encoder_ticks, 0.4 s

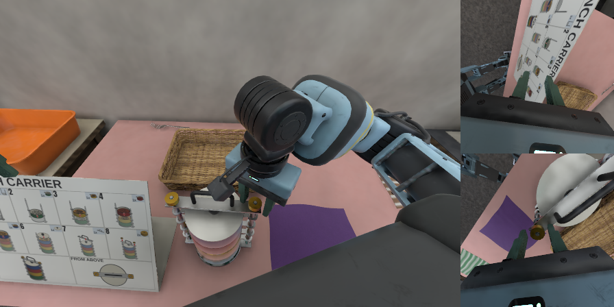R joints 95 33 -61 134 95 -114 -29, 320 -130 1039, -2 -1 -100, 80 60 -2, 42. L joints 148 54 -111 109 -67 92 -52, 440 279 1131, 0 0 -100, 97 -25 0, 32. Torso joints 453. Base. Head -18 46. Camera 162 -25 1370, 66 -22 -72, -31 -95 0
3125,2425,1350,3569,3128,756,1721,42,3732,2659,785,3290,1290,3100,1453,32,453,0,0,2048,1842,2570

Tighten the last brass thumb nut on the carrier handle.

3125,2425,1350,3570,3128,756,1721,36,3732,2659,785,3290,1290,3100,1453,32,453,0,0,2048,1842,2570
